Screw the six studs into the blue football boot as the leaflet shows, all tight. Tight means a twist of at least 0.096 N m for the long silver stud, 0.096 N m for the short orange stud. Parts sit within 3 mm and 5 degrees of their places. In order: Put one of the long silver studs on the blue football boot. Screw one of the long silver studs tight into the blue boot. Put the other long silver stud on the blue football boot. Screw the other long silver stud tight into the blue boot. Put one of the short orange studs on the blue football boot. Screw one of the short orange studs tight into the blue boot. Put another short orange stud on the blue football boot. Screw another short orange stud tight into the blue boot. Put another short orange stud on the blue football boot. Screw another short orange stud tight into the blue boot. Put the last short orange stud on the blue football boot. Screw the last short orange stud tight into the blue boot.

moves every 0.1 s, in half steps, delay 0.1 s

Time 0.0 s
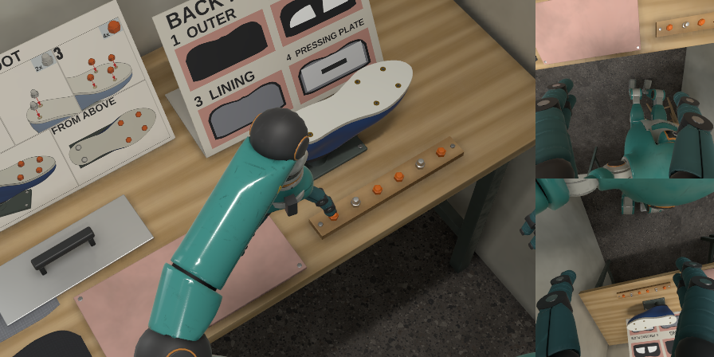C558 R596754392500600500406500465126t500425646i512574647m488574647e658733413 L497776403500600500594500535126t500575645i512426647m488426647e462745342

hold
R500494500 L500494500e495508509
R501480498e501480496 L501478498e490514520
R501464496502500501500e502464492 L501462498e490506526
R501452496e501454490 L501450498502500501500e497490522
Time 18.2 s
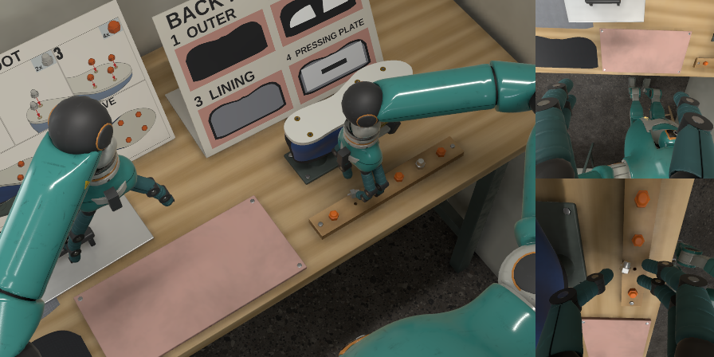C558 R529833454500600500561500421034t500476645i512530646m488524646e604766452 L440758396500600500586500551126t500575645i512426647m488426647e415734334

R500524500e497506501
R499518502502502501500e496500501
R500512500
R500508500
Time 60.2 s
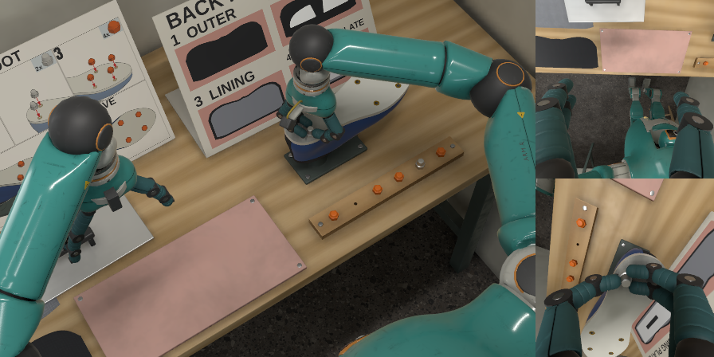C558 R508813468500600500422500562007t500487629i512510631m488512631e582765454 L440758395500600500586500551126t500575645i512426647m488426647e415734334

R499500502500618500500e503492499
R501500503500618500500
R501500503500616500500
R501500503499616502500
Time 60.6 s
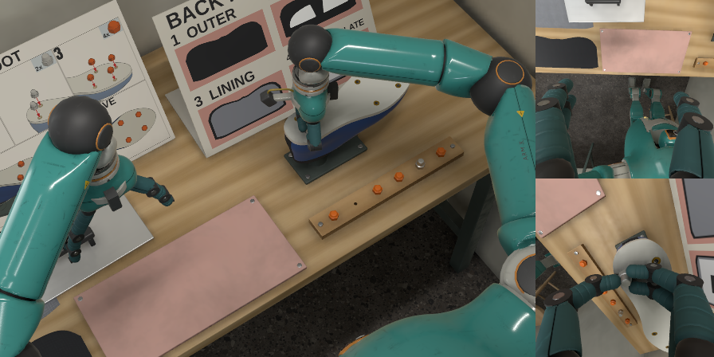C558 R508813468500600500497500600007t500487629i512510631m488512631e581764454 L440757395500600500586500551126t500575645i512426647m488426647e415734334

R501500503499616502500e504492499
R501500503500616500500
R501500503498616499500
R501500503498610499500
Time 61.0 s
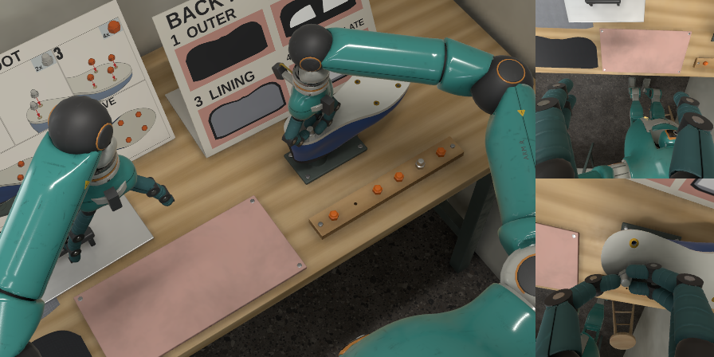C558 R508813468500600500575500566007t500487629i512510631m488512631e582763454 L440757395500600500586500551126t500575645i512426647m488426647e415734334

R502500501500568500500
hold
hold
hold
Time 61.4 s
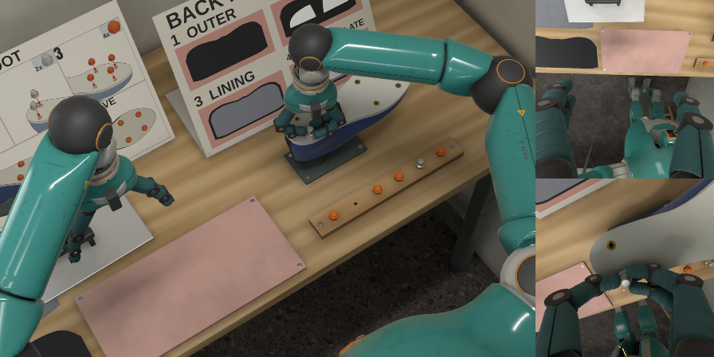C558 R508813468499600500598500520007t500487629i512510631m488512631e582763454 L440758396500600500586500551126t500575645i512426647m488426647e415734334

Rt500502499i500497499m500497499
R500500500500496500500t500501500i500499500m500499500
R500500500500490500500t500498500i500502500m500502500
R500502500500480500500t500497500i500503500m500504500
R500502500500444500500t500496500i500505500m500505500e500496500
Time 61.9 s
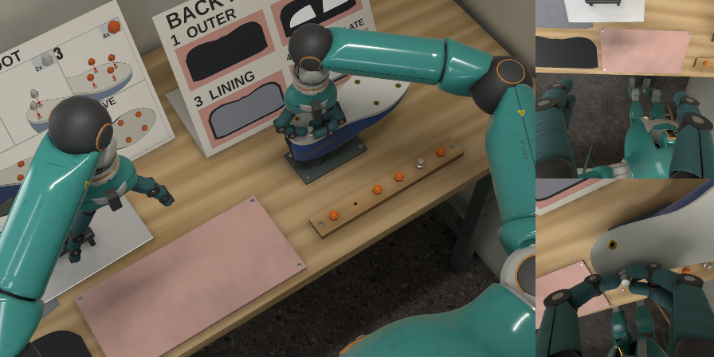C558 R508813468500600500597500524007t500486629i512510632m488512631e582763454 L440758395500600500586500551126t500575645i512426647m488426647e415734334

R501500498500406500500t500494500i500508500m500505500
R501498498500388500500t500497500i500506499
R500500500500384500500m500502499
R502502501502384501500e502504501
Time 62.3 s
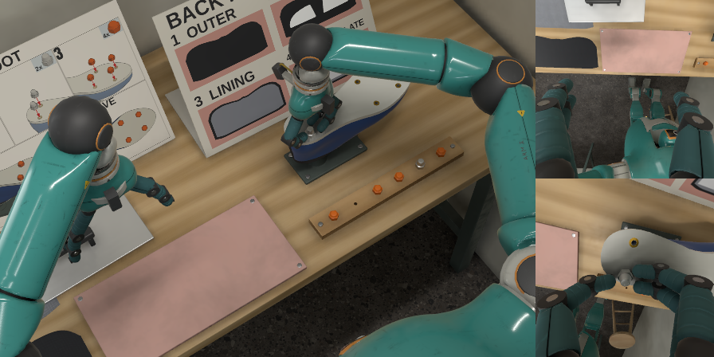C558 R508813468500600500567500574019t500481629i512517631m488517631e582763454 L440758395500600500586500551126t500575645i512426647m488426647e415734334

R502500501502384501500
R502498501500384500500
R500500500500384500500e500500500
R500500500500384500500
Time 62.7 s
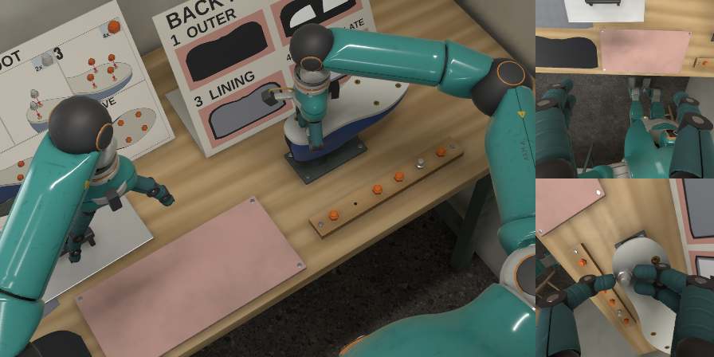C558 R508813468500600500486500599020t500481629i512518631m488518630e582765454 L440757395500600500586500551126t500575645i512426647m488426647e415734334

R500500500500384500500
R500502500500384500500
R500500500500384500500e500500500
R500500500502384501500
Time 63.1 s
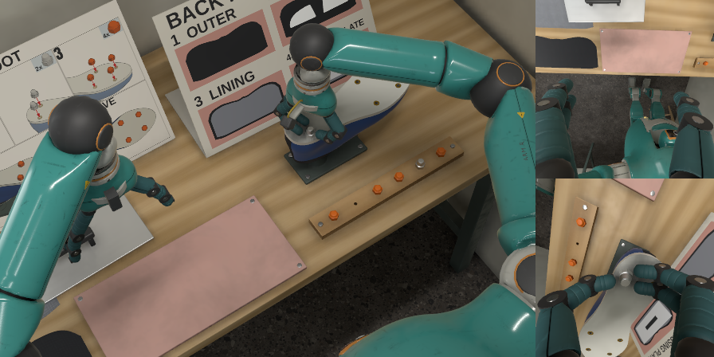C558 R508813468500600500410500543020t500481629i512518631m488518630e582766455 L440758396500600500586500551126t500575645i512426647m488426647e415734334

R501498503502384501500
R501500503500386500500
R499500502501384498500e498502499
R498500499500384500500
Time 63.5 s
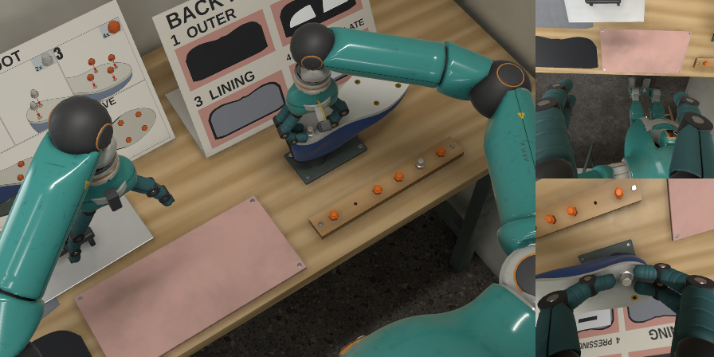C558 R509813469500600500405500469020t500481629i512518631m488518630e582766455 L440757395500600500586500551126t500575645i512426647m488426647e415734334

R498500499500384500500
R500502500500384500500e498496499
R500500500500384500500
R499498502502384501500
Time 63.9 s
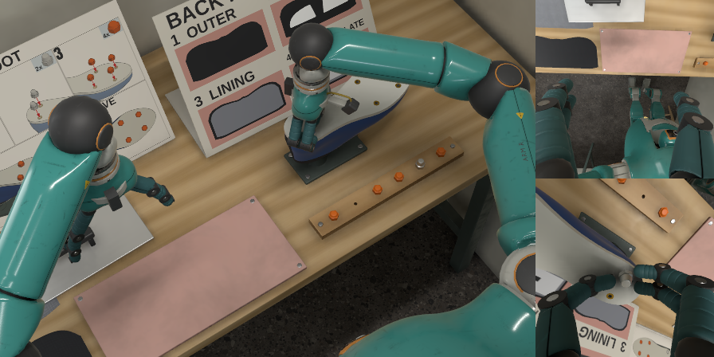C558 R508813469500600500473500404020t500481629i512518631m488518630e581766455 L440757396500600500586500551126t500575645i512426647m488426647e415734334

R498502499502384501500
R498500499500384500500
R500500500500392500500e500496500
R500500500500432500500
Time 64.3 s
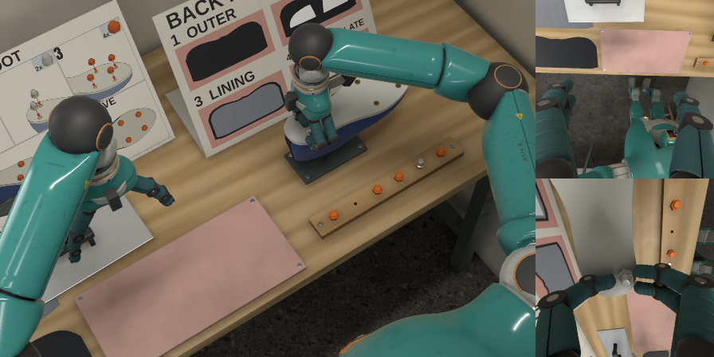C558 R508813469500600500547500412020t500481629i512518631m488518630e581767455 L440758396500600500586500551126t500575645i512426647m488426647e415734334

R500498500500476500500
hold
hold
Rt500505500i500496500m500496500
R500502500500502500500t500506500i500495500m500495500
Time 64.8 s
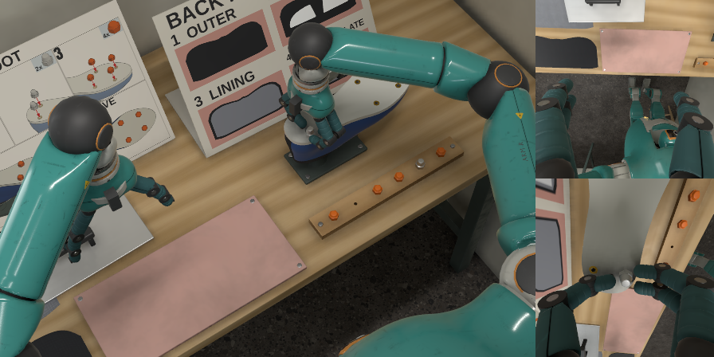C558 R508813469500600500571500430020t500481629i512518631m488518630e581766455 L440758396500600500586500551126t500575645i512426647m488426647e415734334

Ri500495500m500495500
R500500500500502500500t500504500i500495500m500495500
R500500500500502500500t500500501i500495500m500495500
R500500500500504500500t500498500i500495500m500495500
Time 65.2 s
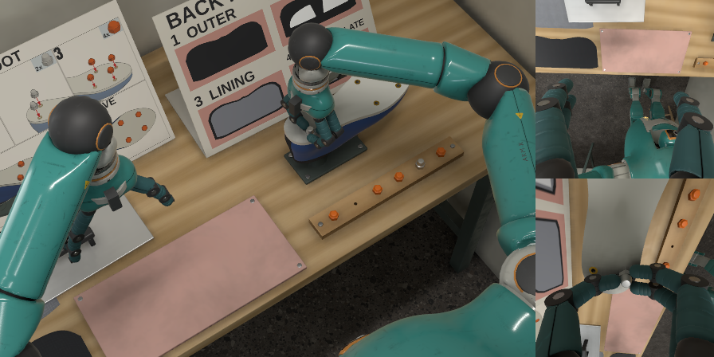C558 R508813469500600500571500429010t500486630i512513631m488513630e581767455 L440758396500600500586500551126t500575645i512426647m488426647e415734334

Ri500495500m500494499
R499502502500504500500i500500499m500494499
R499502502500510500500i500501500m500494499
R499502504500524500500t500501500i500499500m500498499
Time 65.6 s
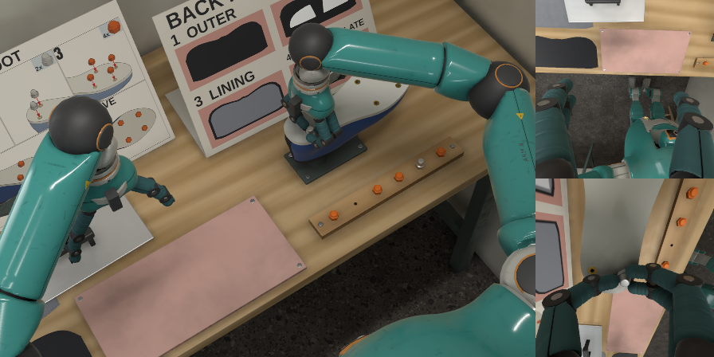C558 R508813468500600500569500428008t500485630i512509631m488511632e581767455 L440757395500600500586500551126t500575645i512426647m488426647e415734334

R499500504500560500500t500503499i500497499m500497498
R499502502500596500500t500505498i500495498m500495497
R499502502500612500500t500506497m500494496
R499502502500616500500t500505497e500494500
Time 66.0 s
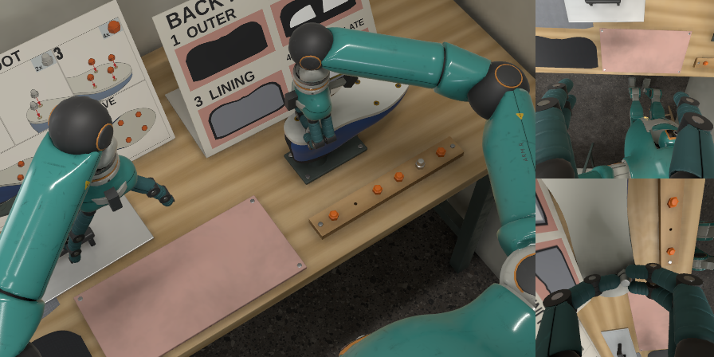C558 R508813468500600500533500406007t500486630i512509631m488511632e581767455 L440757395500600500586500551126t500575645i512426647m488426647e415734334

R499502502500618500500i500495497m500493496
R499500502500618500500
R499500502500616500500
R499500502500618500500e500494500
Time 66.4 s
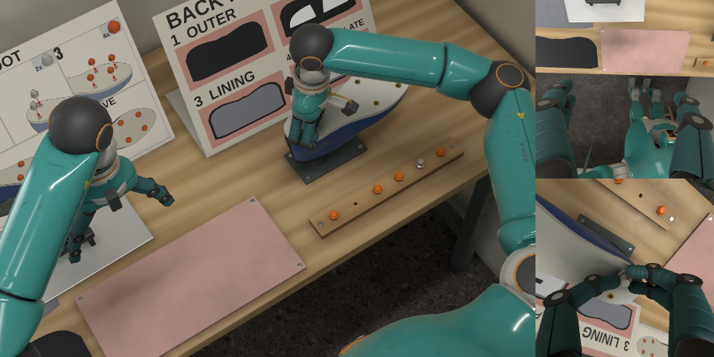C558 R508813468500600500449500414007t500486629i512509631m488511632e581766455 L440758395500600500586500551126t500575645i512426647m488426647e415734334

R499500502500618500500
R501500503500616500500
R501500503500616500500
R501500503500618500500e503492499
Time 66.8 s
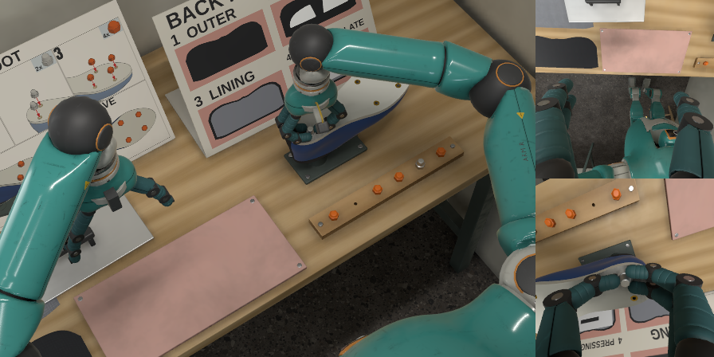C558 R508813468500600500404500472007t500486629i512509631m488511632e581766455 L440758395500600500586500551126t500575645i512426647m488426647e415734334

R501500503500618500500
R501500503500618500500
R501500503500618500500
R501500503500616500500e500496500
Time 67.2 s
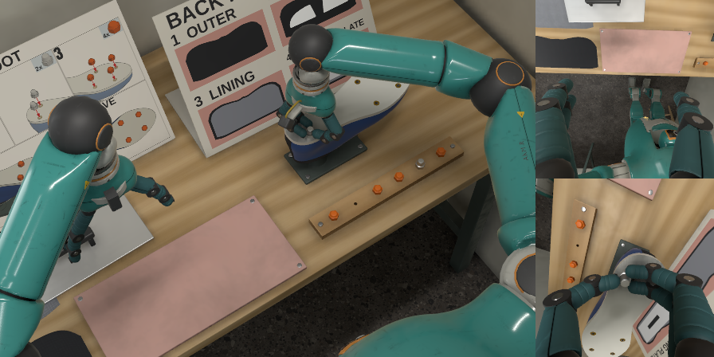C558 R508813468500600500417500555007t500486629i512509631m488511632e582765454 L440757395500600500586500551126t500575645i512426647m488426647e415734334

R502500501500616500500
R502500501500618500500
R502500501500618500500e503490499
R500500500500616500500
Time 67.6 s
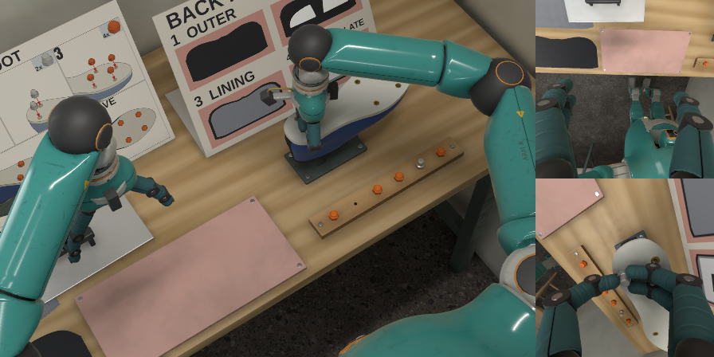C558 R508813468500600500489500599007t500486629i512509631m488511632e581765454 L440758396500600500586500551126t500575645i512426647m488426647e415734334

R500500500500618500500
R500500500499616502500
R500500500500614500500
R500500500500608500500e498490499
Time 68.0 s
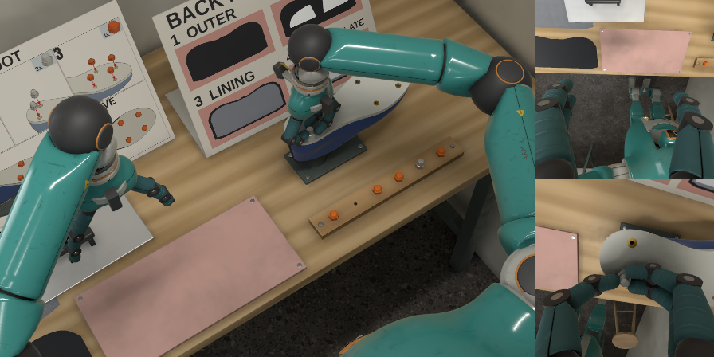C558 R508813468500600500576500564007t500486629i512509631m488511632e582763454 L440758396500600500586500551126t500575645i512426647m488426647e415734334

R500500500500568500500
hold
Rt500505498i500495498m500494497
R500500500500500500500t500504498i500496498m500495497
